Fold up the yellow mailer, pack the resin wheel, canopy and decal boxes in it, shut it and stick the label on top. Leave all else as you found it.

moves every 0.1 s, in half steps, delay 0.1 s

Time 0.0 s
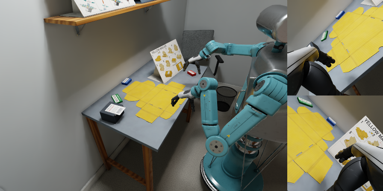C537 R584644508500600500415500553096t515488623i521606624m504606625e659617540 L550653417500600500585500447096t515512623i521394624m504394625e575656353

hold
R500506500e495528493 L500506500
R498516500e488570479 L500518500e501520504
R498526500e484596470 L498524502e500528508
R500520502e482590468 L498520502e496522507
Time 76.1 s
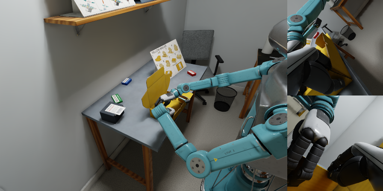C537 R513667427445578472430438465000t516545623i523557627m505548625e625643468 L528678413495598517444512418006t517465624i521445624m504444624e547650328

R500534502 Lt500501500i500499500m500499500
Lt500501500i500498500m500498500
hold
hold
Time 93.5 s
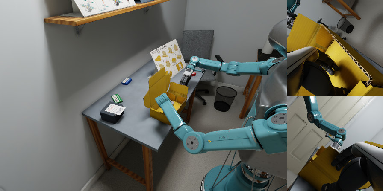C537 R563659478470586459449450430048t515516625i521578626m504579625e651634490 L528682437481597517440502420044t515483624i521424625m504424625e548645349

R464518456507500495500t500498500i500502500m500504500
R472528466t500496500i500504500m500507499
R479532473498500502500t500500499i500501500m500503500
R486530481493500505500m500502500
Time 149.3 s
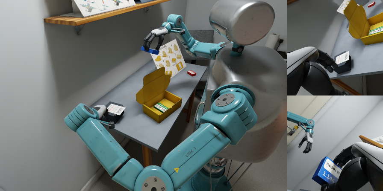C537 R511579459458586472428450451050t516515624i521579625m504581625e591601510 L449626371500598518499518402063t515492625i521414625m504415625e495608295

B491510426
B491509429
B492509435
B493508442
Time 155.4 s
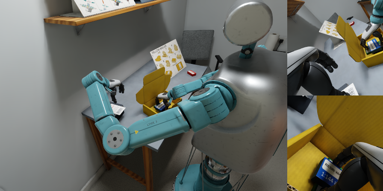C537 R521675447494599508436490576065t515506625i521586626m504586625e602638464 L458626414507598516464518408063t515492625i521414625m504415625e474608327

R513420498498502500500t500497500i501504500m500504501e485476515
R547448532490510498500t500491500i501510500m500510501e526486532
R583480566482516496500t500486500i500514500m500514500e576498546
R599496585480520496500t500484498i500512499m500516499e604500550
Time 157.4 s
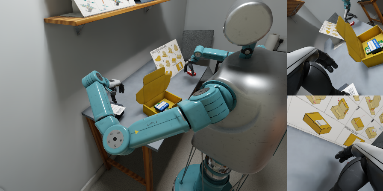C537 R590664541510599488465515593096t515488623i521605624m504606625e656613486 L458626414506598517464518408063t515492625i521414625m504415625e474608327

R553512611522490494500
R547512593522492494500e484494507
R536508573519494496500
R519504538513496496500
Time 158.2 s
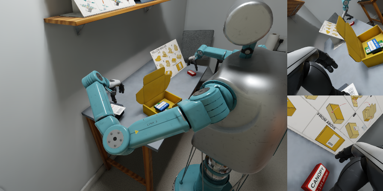C537 R604666570516598507459500591096t515488623i521605624m504606625e651612488 L458626414507598516464518408063t515492625i521414625m504415625e474608327

hold
hold
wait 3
R503524507500498500500
R506548511500496500500t500502501i500499501m500498501
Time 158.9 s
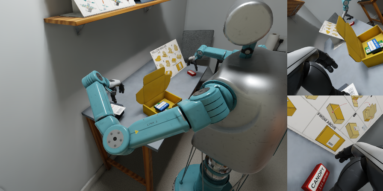C537 R604667570516598507459500591096t515488623i521605624m504606625e651612488 L458626414507598516464518408063t515492625i521414625m504415625e474608327

R504556509t500501500i500500501m500499500
R501550504t500502501i500498501m500498500
R500542500500500500500
R500534500
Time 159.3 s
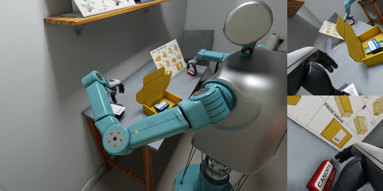C537 R605677572516598507457500590096t515489623i521604625m504605625e647616487 L458626414507598516464518408063t515492625i521414625m504415625e474608327

R498520500
R500506500
hold
Rt500504500i500497500m500497500
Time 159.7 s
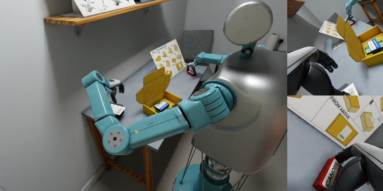C537 R605682572516598507457500590096t515490624i521604625m504604625e645617487 L458626414506598516464518408063t515492625i521414625m504415625e474608327

Rt500510500i500491500m500491500
Rt500513500i500487500m500488500
Rt500513500i500488500m500488500
Rt500506500i500495500m500489500
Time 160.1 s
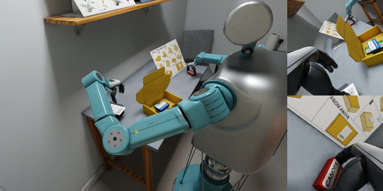C537 R605682572516598508457500590076t515502624i521592625m504594625e645617487 L458626414507598516464518408063t515492625i521414625m504415625e474608327

Rt500501500i500499500m500495500
Rt500506500i500496500m501500500
Rt500516500i500491500m500498500
Rt500524499i499486500m500495499
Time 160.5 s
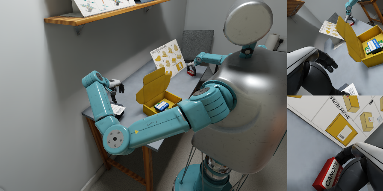C537 R605682572516598508457500590072t515503624i521589625m504590625e645617487 L458626414507598516464518408063t515492625i521414625m504415625e474608327

Rt501524499i499485500m500493499
Rt501524498i499484499m500491499
hold
hold
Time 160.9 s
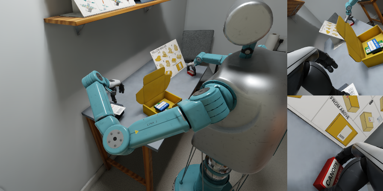C537 R605682572516598508457500590069t515506624i521589625m504590625e645617487 L458626414507598516464518408063t515492625i521414625m504415625e474608327

R500466500i500484500
R495436493500496500500
R479444453500484500500
R458470406500470500500
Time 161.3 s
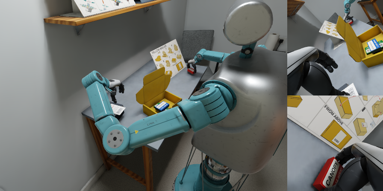C537 R602673568515598509453500588069t515506624i521589625m504590625e652614486 L458626414507598517464518408063t515492625i521414625m504415625e474608327

R448482381500460500500e571480484
R445482379498458500500e558474487
R445482381498458500500
R445480381498456500500
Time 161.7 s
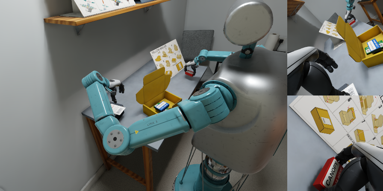C537 R592669546513598513432499573069t515506624i521589625m504590625e662611484 L458626414507598517464518408063t515492625i521414625m504415625e474608327

R443478380498454502500
R442478382496454501500
R440478384496454499500
R439478386498454500500
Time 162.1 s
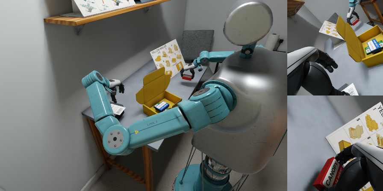C537 R580664521508598516412500547069t515506624i521589625m504590625e667608482 L458626414507598516464518408063t515492625i521414625m504415625e474608327

R437478385500452500500
R435480387500450500500
R430482390498450500500
R428484392498450500500
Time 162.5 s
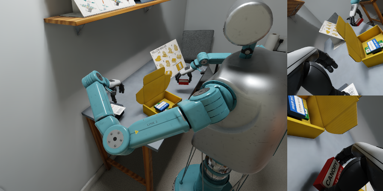C537 R566659496502598518401500512069t515506624i521589625m504590625e663612483 L458626414506598516464518408063t515492625i521414625m504415625e474608327

R426488393498448502500
R423492397498448502500
R418496400500448500500e403528505
R413502403500448500500
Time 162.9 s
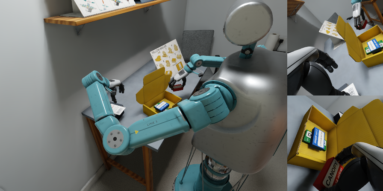C537 R550657473495598517403500474069t515506624i521589625m504590625e647620485 L458626414506598516464518408063t515492625i521414625m504415625e474608327

R411508406500450500500
R412512413500452500500
R421512427498458500500
R437512447498468502500
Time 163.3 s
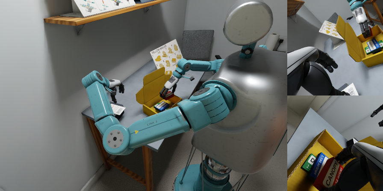C537 R529659452490599514422501438069t515506624i521589625m504590625e618625482 L458626414506598516464518408063t515492625i521414625m504415625e474608327

R465508471500482502500
hold
hold
hold
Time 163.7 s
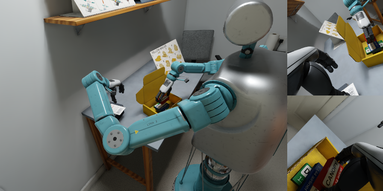C537 R524660448488598513427500432069t515506624i521589625m504590625e612625481 L458626414506598516464518408063t515492625i521414625m504415625e474608327

hold
hold
R496524507t502523498
R492544511
R494546507
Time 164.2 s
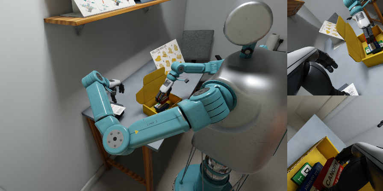C537 R524662449488598513427500432069t515506624i521589625m504590625e613626480 L458626414507598517464518408063t515492625i521414625m504415625e474608327

R497536504
R500528500
R500520500t501517499i499488500m500494500
R500512500t500506500i500496500m500498500
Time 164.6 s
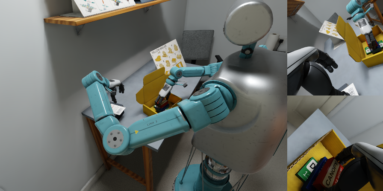C537 R523671450488598513427500432069t515506624i521589625m504590625e613629478 L458626414507598516464518408063t515492625i521414625m504415625e474608327

R500504500t500499500i500501500m500501500
Rt500499500i500501500m500501500
Rt500499500i500502500m500502500
Rt500499500i500502500m500502500
Rt500494500i500505500m500505500
Rt500492500i500507500m500507500
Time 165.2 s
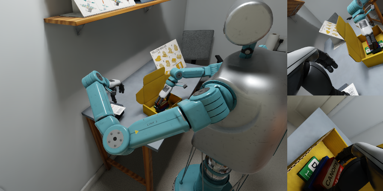C537 R523672450488598513427500432076t515502624i521592625m504593625e614629478 L458626414507598516464518408063t515492625i521414625m504415625e474608327

Rt500494500i500505500m500505500
Rt500498500
hold
hold
R503476496 L508504510507512483500t500496500i500505500m500505500
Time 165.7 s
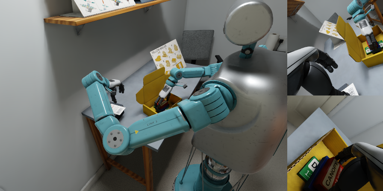C537 R523672450488598513427500432088t515495624i521598625m504598625e614629478 L458626414507598516464518408063t515492625i521414625m504415625e474608327

R505450495 L516510520515526466500
R505440495 L521514527522532462500t500496500i500505500m500505500
R510442500496502499500t500504500i500497500m501497500 L525516529526534464500t500496500i500504500m500504500
R532446525483510494500t500509500i500491500m501491500 L531516531531534469500t500496500
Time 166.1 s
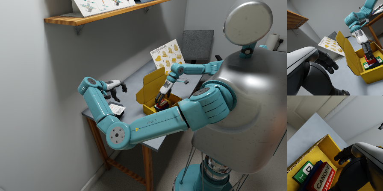C537 R524662449488598513427500432088t515495624i521598625m504598625e613626480 L462628419532591525454538419053t515488625i521420625m504420625e475612334

R554452556467520489500t500513500i500488500m500488500 L534516533533534476500t500500499i500501500m499500500
R569458575457522491500t500512500i500488500m500488500 L536518536535536489500t500493499i500505500m500502500
R574464580454520497500t500512500i500488500m500488500 L538516536539538500500t500499500i500501500m500501500
R573468584459510510500t500504500i500497500m500499500 L538516534537536509500t500495500i500503500m500502500
